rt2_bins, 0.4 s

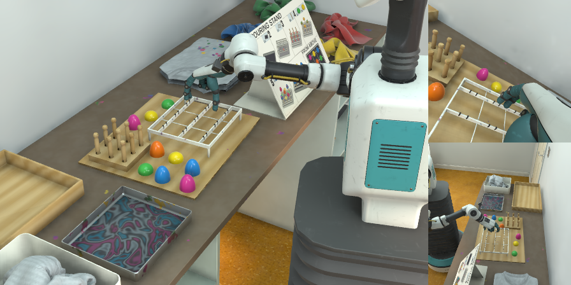R 484 -471 135, 11 8 -99, 92 -38 8, 82, tips 15 -2 124, 24 95 125, 6 95 125, -10 40 66, -21 39 60. Base. Camera 135 1041 1025, 17 -81 -56, -98 -20 0

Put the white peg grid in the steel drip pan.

0 128 128 128 128 128 128 38 128 128 128 128 128 128 128 128 128 128 128 128 128 128 128 118 71 151
